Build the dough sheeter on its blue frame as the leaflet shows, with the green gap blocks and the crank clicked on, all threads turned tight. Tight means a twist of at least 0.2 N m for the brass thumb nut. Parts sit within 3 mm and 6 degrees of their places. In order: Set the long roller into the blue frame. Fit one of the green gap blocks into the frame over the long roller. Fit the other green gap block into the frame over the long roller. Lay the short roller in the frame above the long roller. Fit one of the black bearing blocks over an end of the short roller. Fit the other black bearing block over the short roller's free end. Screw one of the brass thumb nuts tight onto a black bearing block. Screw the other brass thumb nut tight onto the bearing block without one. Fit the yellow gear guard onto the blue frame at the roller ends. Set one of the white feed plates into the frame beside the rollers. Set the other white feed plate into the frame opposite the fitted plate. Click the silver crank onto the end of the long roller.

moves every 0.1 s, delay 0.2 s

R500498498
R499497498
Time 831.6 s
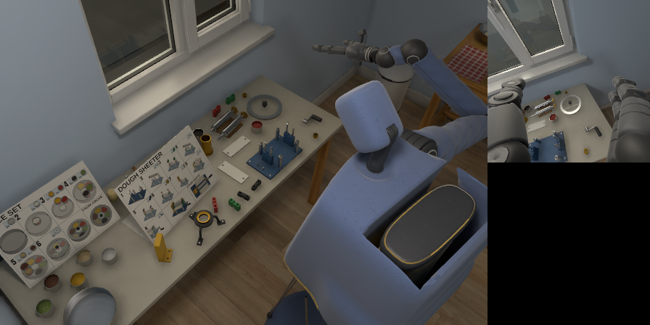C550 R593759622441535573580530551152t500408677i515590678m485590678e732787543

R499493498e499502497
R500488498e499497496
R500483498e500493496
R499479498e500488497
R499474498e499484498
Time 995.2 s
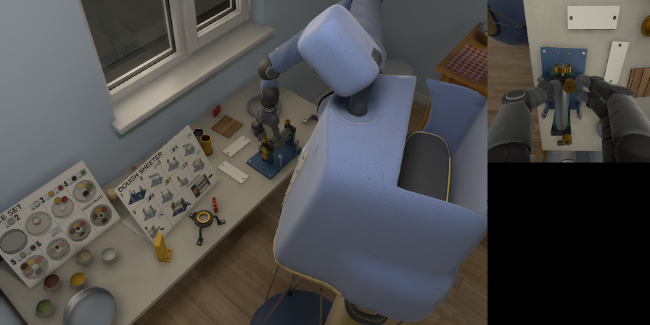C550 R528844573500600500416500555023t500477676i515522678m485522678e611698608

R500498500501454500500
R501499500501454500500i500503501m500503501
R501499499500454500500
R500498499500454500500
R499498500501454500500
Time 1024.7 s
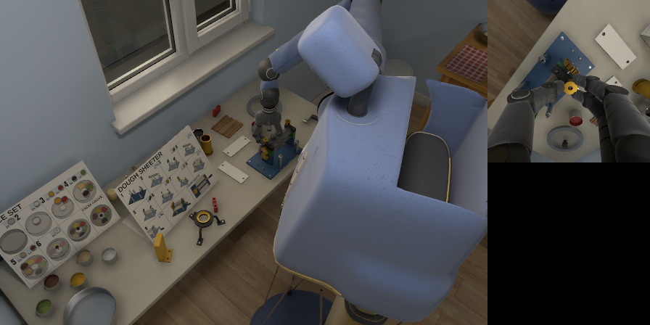C550 R528845573500600500402500517011t500482676i515516677m485516677e611699608

hold
hold
hold
R500498499500519500500
R500498499500539500500
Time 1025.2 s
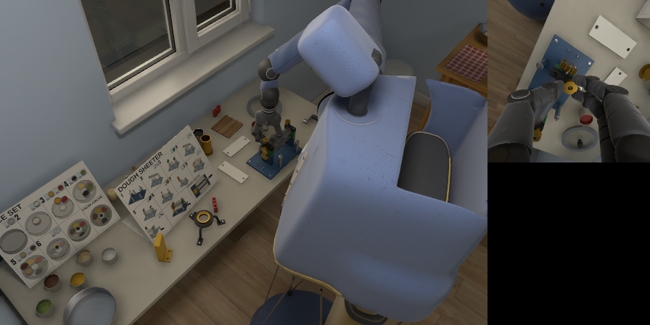C550 R528845573500600500403500523011t500482676i515516677m485516677e610698609

R500498499500534500500
R500498499500515500500
hold
hold
R500498499500520500500
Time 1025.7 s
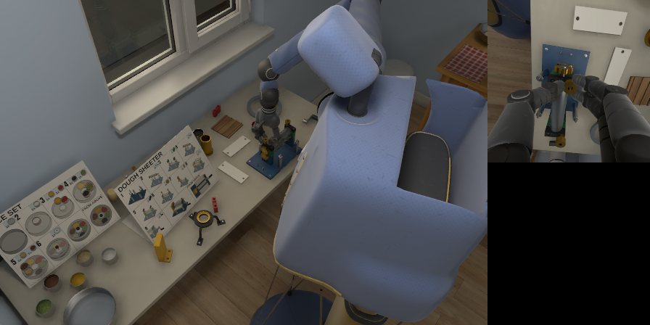C550 R528845573500600500420500560011t500482676i515515677m485516677e610698609

R500498499500540500500
R500498499500534500500
R501498500500516500500
R501498500
hold
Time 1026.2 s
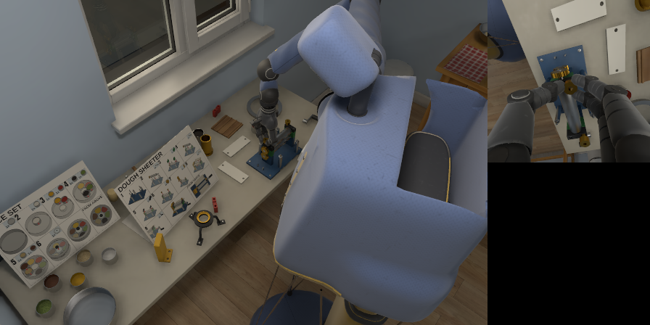C550 R527845573500600500451501587011t500482676i515514677m485517677e610699609

Rt500523489i500485493
Rt500512495i500493497m500491497
Rt500499500i500501500m500500501
Rt500498500i500502500m500502500
Rt500498500i500503500m500503500
Rt500498500i500504500m500504500
Rt500495500i500508500m500506500
Rt500494500i500510501
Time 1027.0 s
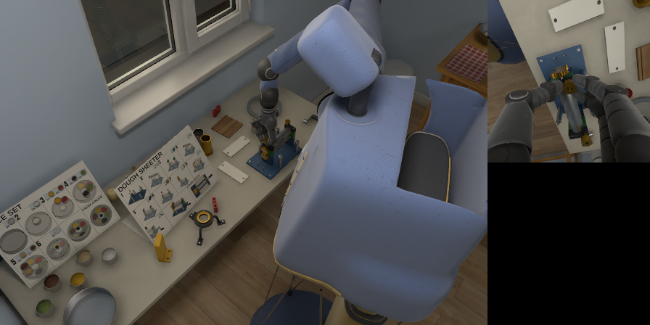C550 R527845573500600500452501588017t500479676i515516677m485519678e610699609

hold
Rt500498500i500503501m500502500
hold
R501493498
R501485498
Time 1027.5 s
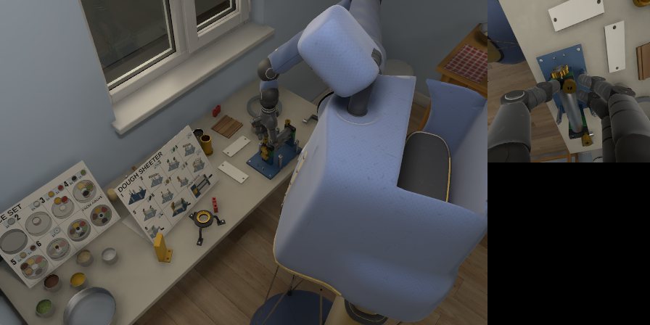C550 R528845573500600500452501588030t500473676i515526678m485525678e610699609

R497478494501497501500
R491475488502493502500t500499500i500501500m500502500
R485481481503489502500t500491500i500510500m500510500
R480492474503484502500t500482500i500518500m500518500e477501507
R477498470504482503500
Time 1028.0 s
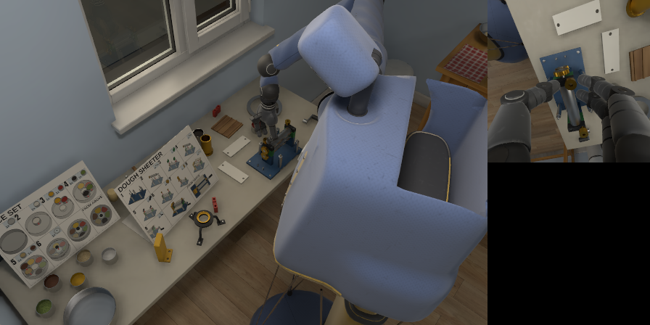C550 R525836570498600502446498584032t500472676i515526678m485526678e611697608

R475499469504481503500m500510500
R477499469504481503500t500497500
R478499470505482503500
R479499470505482502500
R478499470504482502500
